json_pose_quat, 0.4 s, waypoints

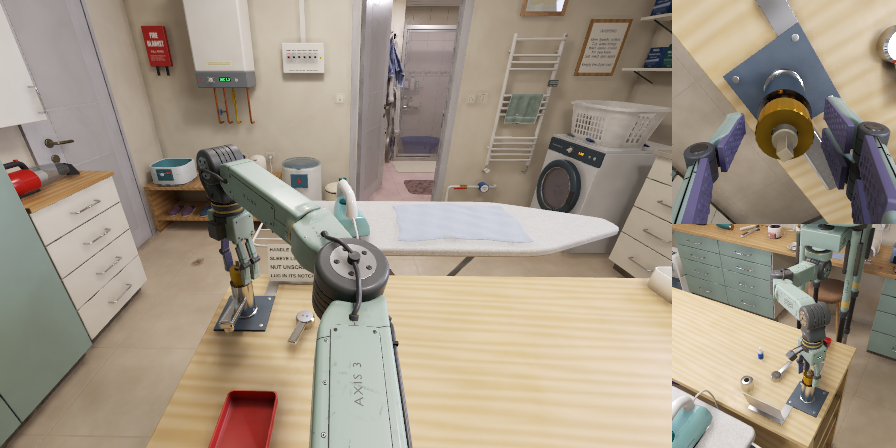R 830 234 133, 0 0 -100, -55 -83 0, 62. Camera 248 2 546, 89 2 -45, 2 -100 0
{"arm": {"position": [0.830, 0.234, 0.133], "rotation": [0.001, 0.957, -0.289, 0.000], "gripper": 0.062}}

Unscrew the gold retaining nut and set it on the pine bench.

{"arm": {"position": [0.830, 0.235, 0.132], "gripper": 0.022}}
